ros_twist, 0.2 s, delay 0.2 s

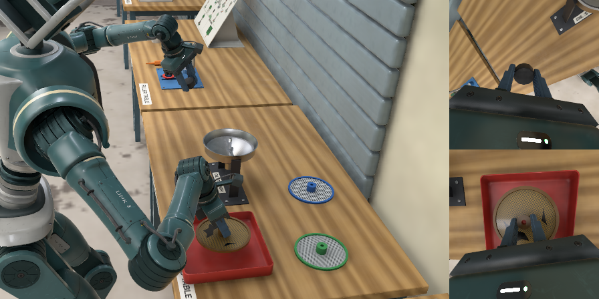R 410 -220 73, 41 1 -91, 3 -100 0, 26. L 491 296 236, 40 7 -91, -77 -52 -38, 37. Base. Camera -26 -1187 941, 35 78 -52, 93 -37 6

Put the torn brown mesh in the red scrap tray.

right_twist: {linear: {x: 0.001, y: -0.001, z: -0.004}, angular: {x: 0.00, y: 0.00, z: 0.00}}
right_gripper: {position: 0.001}
left_twist: {linear: {x: 0.000, y: 0.000, z: 0.000}, angular: {x: 0.00, y: 0.00, z: 0.00}}
left_gripper: {position: 0.026}
cmd_vel: {linear: {x: 0.000, y: 0.000}, angular: {z: 0.00}}
